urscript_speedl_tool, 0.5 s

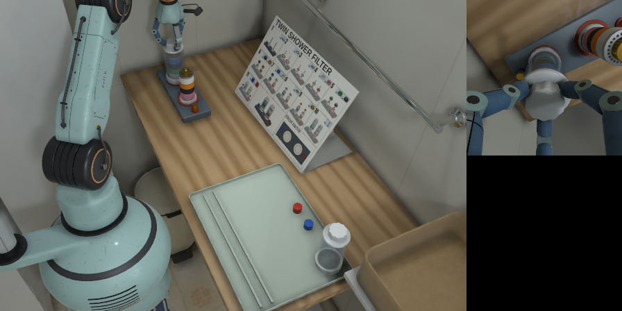R -191 914 1307, 0 100 0, -53 0 -85, 41, tips 0 -28 147, 25 15 147, -25 14 147. Base. Camera 1950, 1 75 66, 100 -1 0

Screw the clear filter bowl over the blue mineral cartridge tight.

speedl(in_tool([0.000, 0.000, 0.000, 0.00, 0.00, 0.40]), a=5)
rq_move(218)
set_thumb([0.000, 0.035, -0.014])
set_index([-0.040, -0.024, -0.019])
set_middle([0.041, -0.022, -0.020])
set_base([0.000, 0.000, 0.000])
